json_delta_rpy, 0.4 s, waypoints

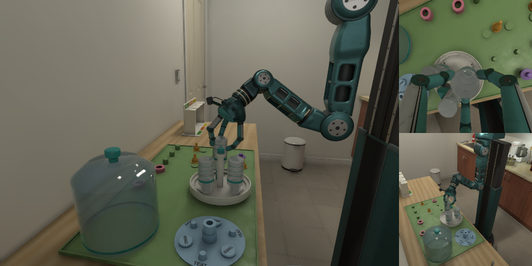R 422 9 156, 31 -1 -95, -76 -61 -24, 47, tips 0 -32 151, 28 16 152, -28 16 152. Base. Camera 383 749 421, 14 -94 -30, -99 -15 -1

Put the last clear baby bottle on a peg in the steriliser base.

{"arm": {"position": {"x": 2.0, "y": 0.3, "z": -32.0}, "rotation": {"roll": -0.4, "pitch": -0.1, "yaw": 0.0}, "grip": 0.23, "thumb": {"thumb_x": 0.0, "thumb_y": 6.7, "thumb_z": -2.1}, "index": {"index_x": -10.6, "index_y": -6.2, "index_z": -3.6}, "middle": {"middle_x": 10.5, "middle_y": -6.1, "middle_z": -3.6}}, "base": {"forward": 0.2, "left": 0.0, "turn_left": 0.0}}
